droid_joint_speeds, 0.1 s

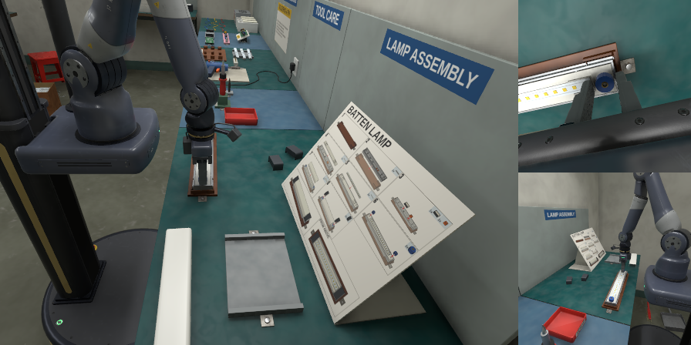R joints 25 37 123 0 20 -28, 317 -119 52, 1 0 -100, 5 -100 0, 32. Torso joints 536. Base. Camera 348 -779 527, 15 81 -57, 99 -12 9

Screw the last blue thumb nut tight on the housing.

[-0.02, 0.01, 0.00, -0.09, -0.01, -2.12, 0.71, 0.000, 0.000, 0.000, 0.00]
